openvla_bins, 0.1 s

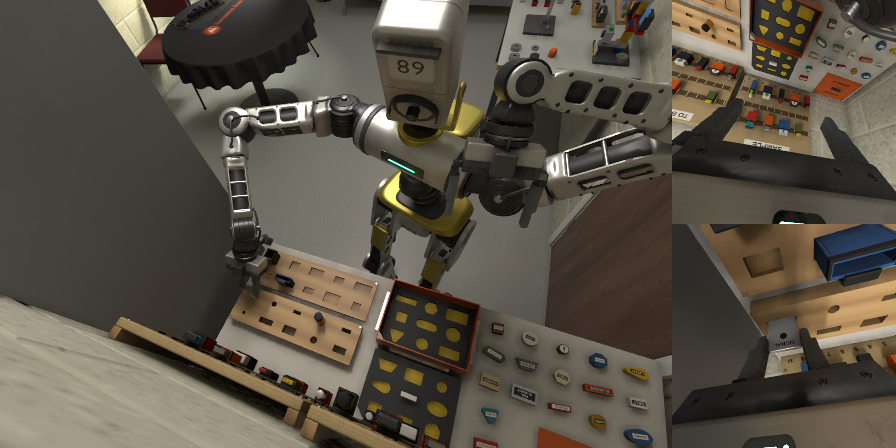R -261 194 991, -7 86 50, 92 25 -30, 43. L 258 -18 569, -4 89 45, 95 17 -26, 110. Base. Camera 969, -13 -53 -84

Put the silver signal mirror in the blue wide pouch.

127 122 119 128 128 128 86 128 128 128 128 128 128 255 128 128 128
